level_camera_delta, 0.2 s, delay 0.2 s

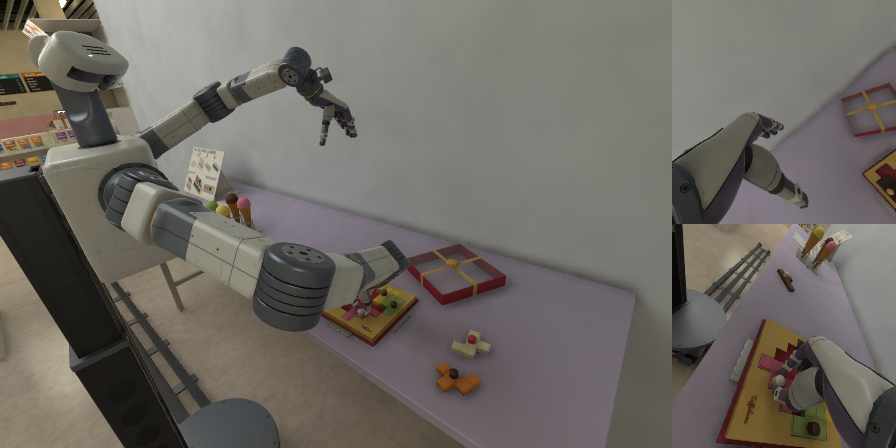R 3 584 678, 0 100 0, -57 0 82, 8, tips 15 30 124, 16 62 126, 7 45 62, -11 43 56, -22 42 51. L -12 178 955, 0 100 0, -78 0 -63, 96, tips 15 12 123, 21 -106 124, 4 -106 125, -13 -107 122, -28 -104 102. Base. Camera 622, -5 43 90, 99 11 0

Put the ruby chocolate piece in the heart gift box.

R500491500500500500506t500497500i499505500m500500505r500498506l500498503 L500500500t500500500 B500500500
